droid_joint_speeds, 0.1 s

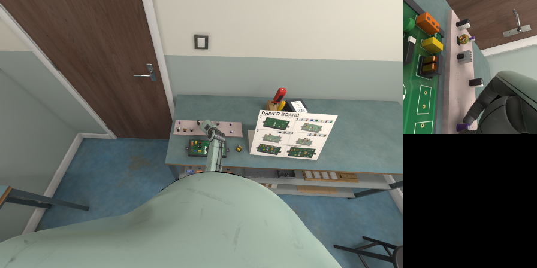R joints -4 12 73 25 -38 -79, 703 91 35, 51 -26 -82, 51 86 5, 0, tips 19 41 148, 22 68 150, 8 53 84, -13 48 75. Torso joints 790. Base. Camera 98 16 936, 52 12 -84, 23 -97 0

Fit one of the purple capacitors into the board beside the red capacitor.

[0.00, 0.00, 0.00, 0.00, 0.00, 0.00, 1.00, 0.000, 0.000, 0.000, 0.000, 0.000, 0.000, 0.000, 0.001, -0.013, 0.000, 0.005, -0.016, 0.000, 0.000, 0.000, 0.00]
